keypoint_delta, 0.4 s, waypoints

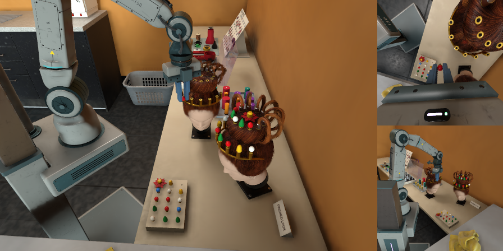R -28 413 693, 0 100 -1, 91 0 41, 13. Base. Camera 674, -1 61 79, 100 2 0

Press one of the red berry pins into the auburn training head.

R519433583510500507487500494 B500500500
